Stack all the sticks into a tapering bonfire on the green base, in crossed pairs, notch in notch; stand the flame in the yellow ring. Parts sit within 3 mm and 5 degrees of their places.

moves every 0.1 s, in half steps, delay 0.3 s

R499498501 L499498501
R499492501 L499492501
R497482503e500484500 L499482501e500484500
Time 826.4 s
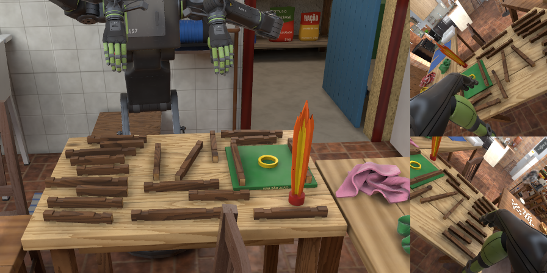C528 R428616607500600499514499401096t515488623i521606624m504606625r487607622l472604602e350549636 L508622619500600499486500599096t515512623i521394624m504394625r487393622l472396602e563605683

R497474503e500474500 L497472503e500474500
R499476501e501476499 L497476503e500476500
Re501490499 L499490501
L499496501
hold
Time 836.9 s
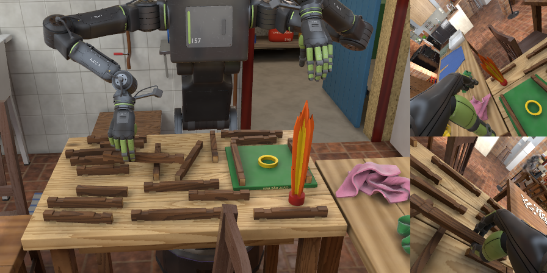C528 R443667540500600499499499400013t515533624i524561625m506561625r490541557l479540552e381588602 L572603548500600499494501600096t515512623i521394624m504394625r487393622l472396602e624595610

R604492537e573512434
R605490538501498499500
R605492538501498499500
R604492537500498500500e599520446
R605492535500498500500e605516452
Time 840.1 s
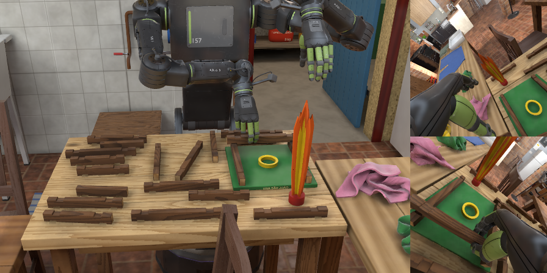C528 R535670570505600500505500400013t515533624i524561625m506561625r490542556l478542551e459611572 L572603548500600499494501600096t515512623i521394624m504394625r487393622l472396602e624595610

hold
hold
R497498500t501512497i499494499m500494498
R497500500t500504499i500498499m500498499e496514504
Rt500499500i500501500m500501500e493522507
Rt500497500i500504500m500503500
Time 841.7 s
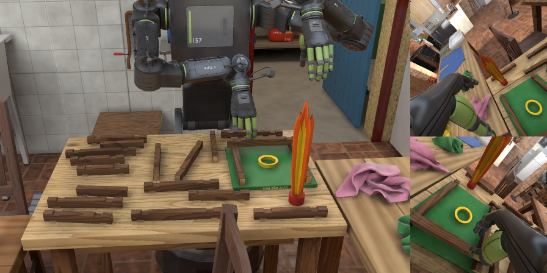C528 R532663564505600500505499400029t515525624i524569625m507569625r490541562l478540555e453613572 L572603549499600499494501600096t515512623i521394624m504394625r487393622l472396602e624595610

R437502414501500496500r500500502
R439504413500500494500r500500502l501500501
R439508413e449490508
R439510413500502494500e458490508
R439510413498502493500e465496509
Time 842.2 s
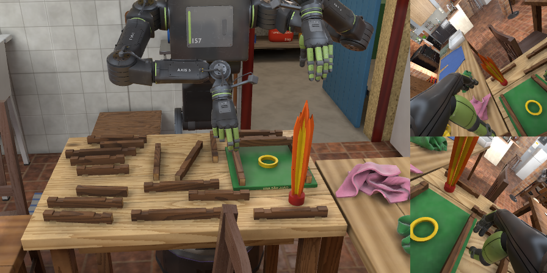C528 R516661540508600501505500400029t515525624i524569625m507569625r490541565l479540558e434608572 L572603548500600499494501600096t515512623i521394624m504394625r487393622l472396602e624595610

R437512414498502493500e471498509
R436514413500502492500e482498505
R439512413500502492500
R437514414500502492500
R440516417498502490500
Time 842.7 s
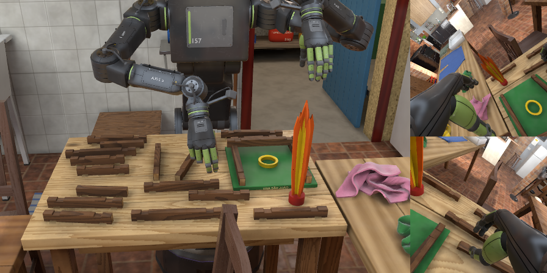C528 R499665516513599501504500400029t515525624i524569625m507569625r490541566l479539559e423606574 L572603548500600499494501600096t515512623i521394624m504394625r487393622l472396602e624595610

R445512424498502490500
R453508436498500493500
R463506451498500496500
R476502467
R486498485499502499500
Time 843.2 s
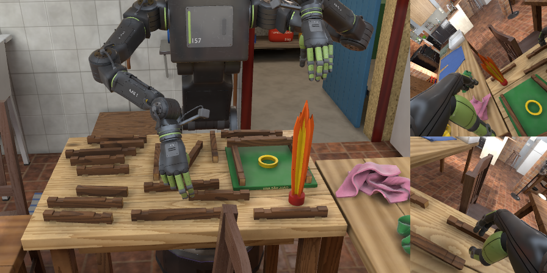C528 R483669492521598501502500400029t515525624i524569625m507569625r490541566l479539559e423607574 L572603548500600499494501600096t515512623i521394624m504394625r487393622l472396602e624595611

hold
R500498503
hold
R500502503
R497516506
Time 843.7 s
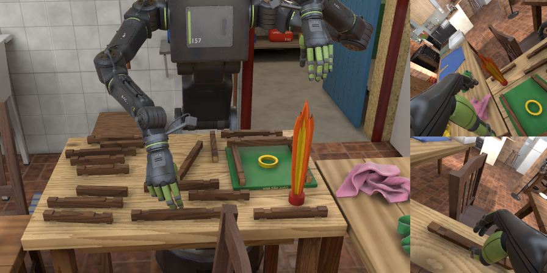C528 R478670484524597500502500400029t515525624i524569625m507569625r490541566l479539559e426608573 L572603548500600499494501600096t515512623i521394624m504394625r487393622l472396602e624595611

R495532506
R496538504
R497534503500500500500t500506500i500495500m500495500
R499524501t500502500i500498500m499500500
R500514503t500507499i499497500m500497500r500500499
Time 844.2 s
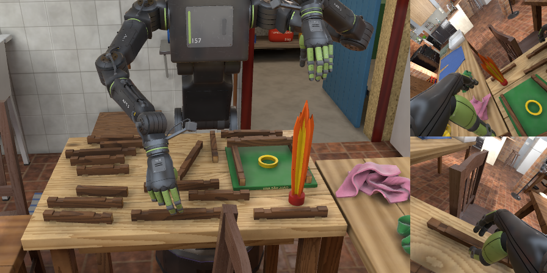C528 R477675485524597500502500400029t515525624i524569625m507569625r490541566l479539559e427610574 L572603548500600499494501600096t515512623i521394624m504394625r487393622l472396602e624595611

R499506504t500504500i500496500m500496500r500499500
Rm500496500
Ri500496500m500495500r500500501
Rt500503500i500495500m500495500
Rt500499500i499500500
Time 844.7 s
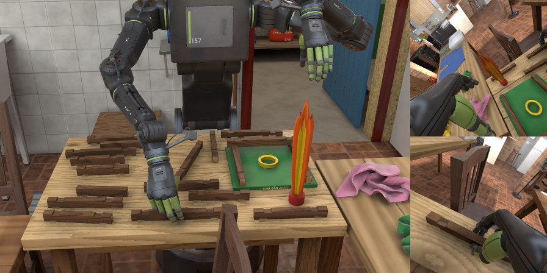C528 R478680485524597500502500400018t515531624i524564625m506564625r490540566l479539559e430613574 L572603548500600499494501600096t515512623i521394624m504394625r487393622l472396602e624595611

R499494501t500506498i500498499m500499499r500500499
R499480501t501513496i499496498m500497498r500500497l500500498e497484495
R500462506t502519494i499493498m499495497
R510448528t502516495i499492498m499493497r500500497l501500497
R524444551i499491497r500500497
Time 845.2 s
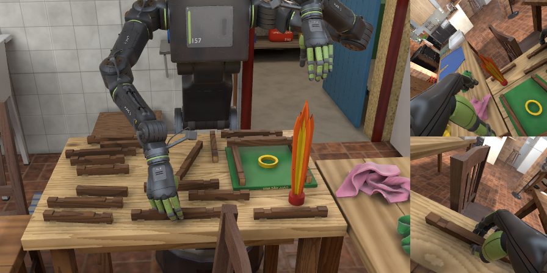C528 R477680485523597500502500400015t515531624i524562625m507561625r490540566l479540559e430613574 L572603548500600499494501600096t515512623i521394624m504394625r487393622l472396602e624595611

R539452570500498500500m500492496r500500497l501501498
R553466579501498499500r500500497l500500498
R564478581m500492497r500500497l500500498
R572482575e508500497
R577486569m499493497r500501497l500501498e524500492
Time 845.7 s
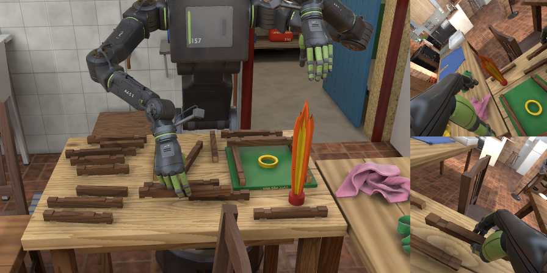C528 R484667496523597500502499400013t515533624i524561625m506561625r490540561l479540555e420607575 L572603549500600499494501600096t515512623i521394624m504394625r487393622l472396602e624595611

R583488563501498499500e536506490
R587490559e549510487
R591492552500498500500r499501499l500501498e562510485
R595494544500498500500e573508485
R595496534e580508489
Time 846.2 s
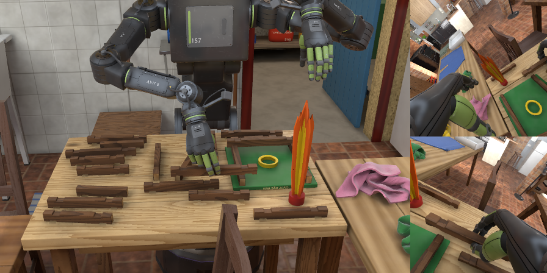C528 R505664515524597500503500400013t515533624i524561625m506561625r491541558l479541552e423608574 L572603548500600499494501600096t515512623i521394624m504394625r487393622l472396602e624595611

R598498526r500501499e587508492
R597500520e591506498
R586506512499498499500e587506502
R573508506e575504506
R550512502
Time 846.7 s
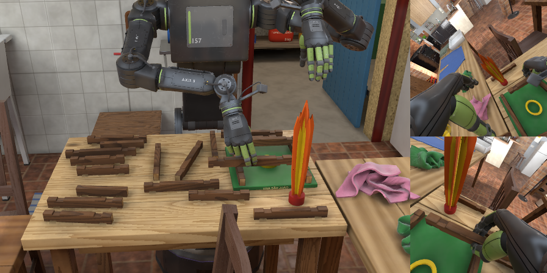C528 R532664524524597501504500400013t515533624i524561625m506561625r490542556l478542551e443610571 L572603548500600499494501600096t515512623i521394624m504394625r487393622l472396602e624595610

R533512500
R513508501
hold
hold
R499496501
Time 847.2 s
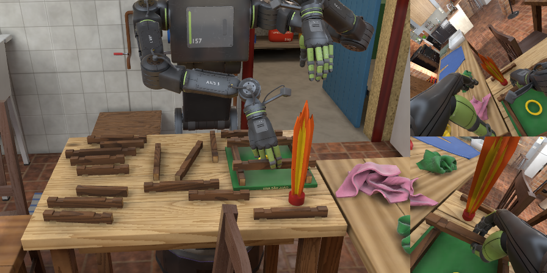C528 R548667525525597501505500400013t515533624i524561625m506561625r490542556l478542551e461612573 L572603548500600499494501600096t515512623i521394624m504394625r487393622l472396602e624595610

hold
R499498501
R497506500501502499500
R499514499
R500514500
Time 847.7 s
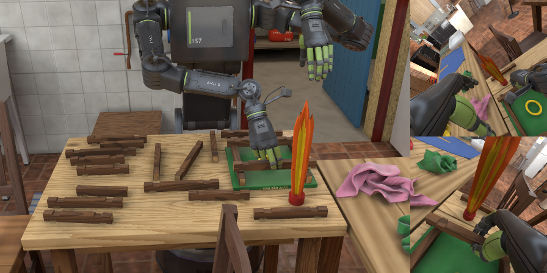C528 R548667525525597501505499400013t515533624i524561625m506561625r490542556l478542551e461612573 L572603548500600499494501600096t515512623i521394624m504394625r487393622l472396602e624595610

R499512501
R497512503500502500500
R497510503
hold
hold
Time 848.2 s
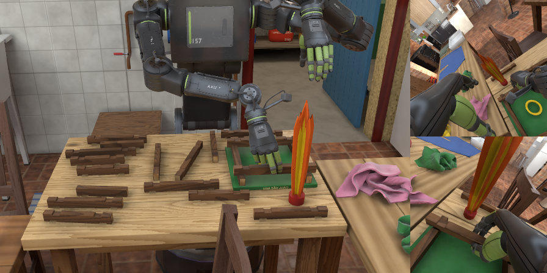C528 R548671524525597501504500400013t515533624i524561625m506561625r490542556l478542551e462614574 L572603548500600499494501600096t515512623i521394624m504394625r487393622l472396602e624595610

R499498501
hold
Rt501512496i499494498m500495498r500501500
R499500501t500504499i500498499m500498499
Rt500499500i500501500m500501500r500499500
Rt500497500i500504500m500504500r500499500
Rt500495500i500505500m500505500
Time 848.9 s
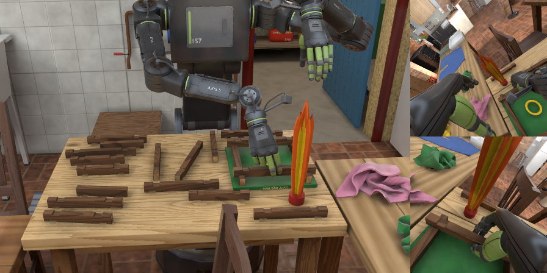C528 R548673524525597501503500400013t515532624i524561625m506561625r490543556l478542551e462615574 L572603548500600499494501600096t515512623i521394624m504394625r487393622l472396602e624595610

Rt500494500i500506500m500506500r500499504l500499503
R497492503i500505500
R497474503r500499507l501498506
R494456500500498500500l500499504
R480450498500486503500r500500504l500500502
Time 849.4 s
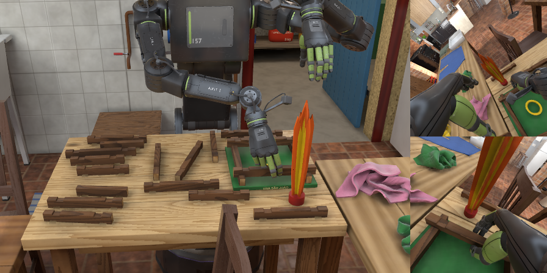C528 R548673524525597501503500400025t515526624i524567625m506567625r490541558l478541552e463615574 L572603548500600499494500600096t515512623i521394624m504394625r487393622l472396602e624595610

R461456495499474504500m500501500l500500502
R442468493497468506500i500501501r500500502e434472484
R427480494499464507500
R419488500499462507500l500500502
R418494507497464506500r500500501
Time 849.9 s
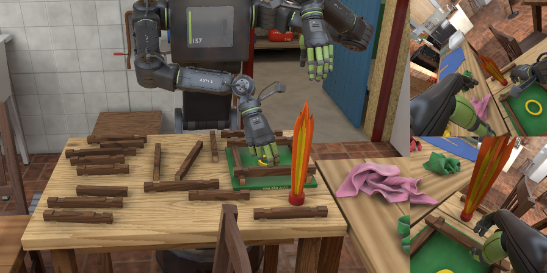C528 R543663523523597503516500401029t515525624i524569625m506569625r490541564l478540557e456611572 L572603548499600499494501600096t515512623i521394624m504394625r487393622l472396602e624595610

R419500516496464507500
R419504521496462507500e420484511
R421506528497462506500
R424508534497464506500
R430512542495464506500
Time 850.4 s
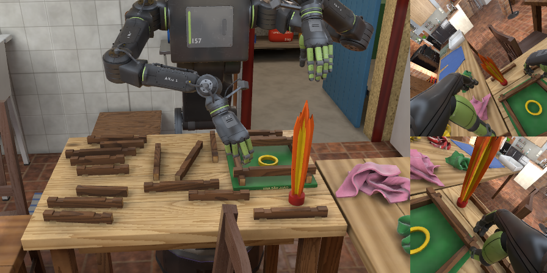C528 R521661525513599507549500413030t515525624i524570626m506569625r490540566l478540559e433606571 L572603548500600499494501600096t515512623i521394624m504394625r487393622l472396602e624595610

R433514548495464506500
R438514554495464506500
R442514558496464504500
R448514564495464503500e449490530
R451514566493464505500e452486530
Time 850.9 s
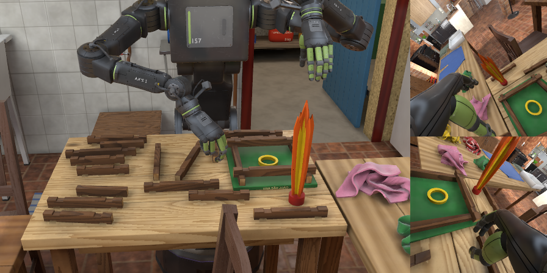C528 R501665535505600506575500434030t515525624i524570626m506569625r490540566l478540559e413603577 L572603548500600499494501600096t515512623i521394624m504394625r487393622l472396602e624595611

R458512559495468503500
R465508552496472502500
R471504538496478502500
R479502524497486500500
R489500512500492500500
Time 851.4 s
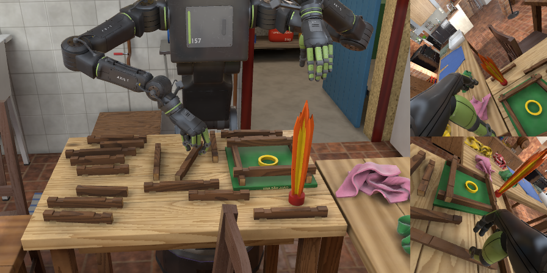C528 R488669551501600501592500461030t515525624i524570626m506569625r490540566l478540559e399601586 L572603549500600499494501600096t515512623i521394624m504394625r487393622l472396602e624595611

hold
R499498501
hold
R499502501
R499520501499500501500
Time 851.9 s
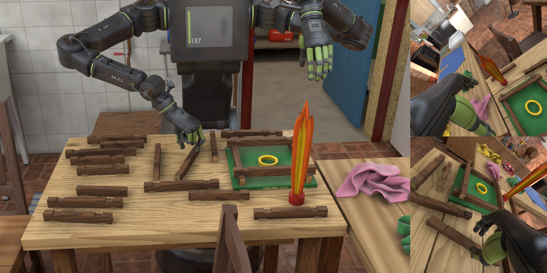C528 R484669555500600500596500471030t515525624i524570626m506569625r490540566l478540559e394600589 L572603548500600499494501600096t515512623i521394624m504394625r487393622l472396602e624595610

R500538500
R500542500500502503500
R500536500t500505500i500493499m500495500
R499524501t501504500i500495499m500497500
R497514503t501505499i499496499m500498500r500500499l501500499
R499506501t500503500i500496500m500497500r499500500l501499500
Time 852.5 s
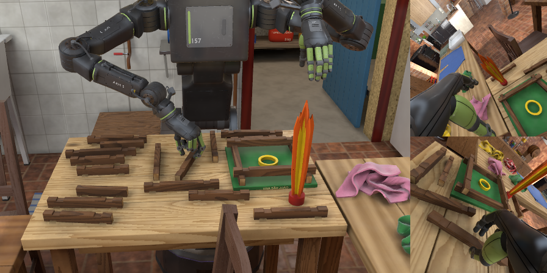C528 R484676555498600500595501470030t515525624i524570626m506569625r490540566l478540559e396604589 L572603548500600499494501600096t515512623i521394624m504394625r487393622l472396602e624595610

Rm500496501
Rt500502501
Rt500503500i500496500m500495500
Rt500504500m500495500r501500500
R500496503t500505498i499498499m500497498r501500499
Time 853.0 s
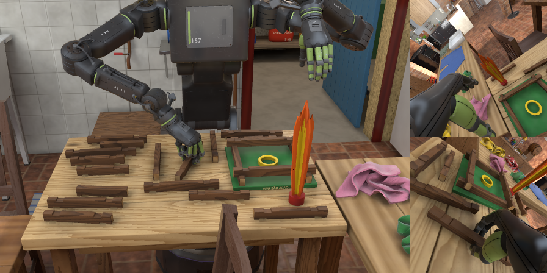C528 R484680555498600500595502470018t515530624i524563625m506564625r490540566l479539559e397606589 L572603548500600499494501600096t515512623i521394624m504394625r487393622l472396602e624595610

R499480504t501512496i499496498m500496497r500500497l500500498
R501462501499498499500t502518494i498493497m500493496r500500497l501500497
R513444498501490499500t502516495m500493497r500500497
R529436494501482499500t501515495r500500497l501501497e521468473
R555442490500476500500r500500497e543472458
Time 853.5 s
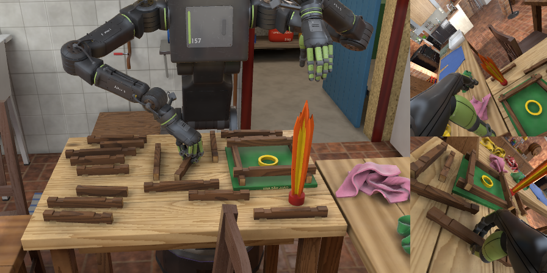C528 R484679555498600500595502470014t515532624i524561625m506561625r490540565l479539559e396605589 L572603548500600499494501600096t515512623i521394624m504394625r487393622l472396602e624595610

R576452485501474501500r500500497l500500498
R585462483503474500500r500500497l500500498
R588472482501478499500
R588482482500482500500r500501497l500501498
R585488483500486500500
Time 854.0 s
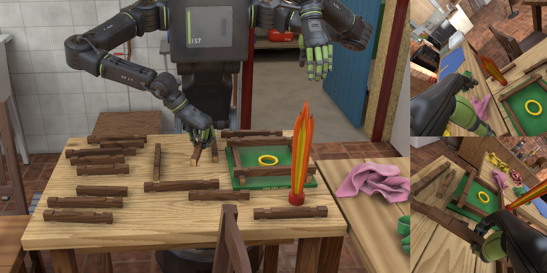C528 R495665553499600500599501486013t515533624i523561625m506561625r490540561l479540555e404599581 L572603548500600499494501600096t515512623i521394624m504394625r487393622l472396602e624595610

R574496486500490500500e579504474
R560504490500494500500r499501499l500501499e566504484
R539510492499496499500e545510492
R521516497e527512497
R506510500r500501499l500501499
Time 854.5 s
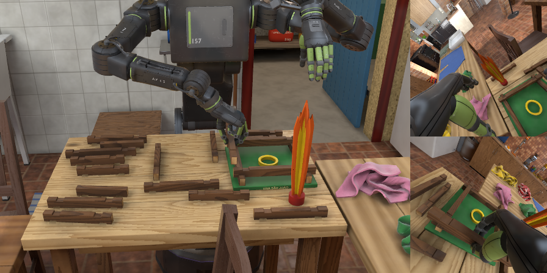C528 R519661547498600502600502503013t515533624i523561625m506561625r490541557l479540552e427600571 L572603548500600499494501600096t515512623i521394624m504394625r487393622l472396602e624595610

R499502501
hold
hold
hold
R499502501501500499500
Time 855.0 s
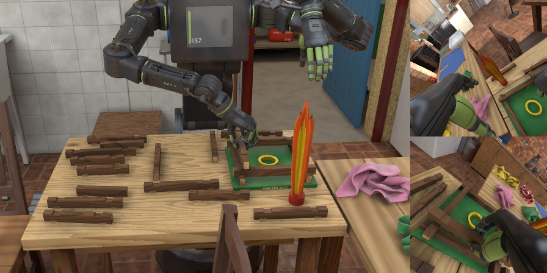C528 R525664546498600501600501505013t515533624i523561625m506561625r490542556l478542551e434602570 L572603548500600499494501600096t515512623i521394624m504394625r487393622l472396602e624595610

R500508500504498498500
R500512500
R499512501
R497510503
R497508503
R497504503
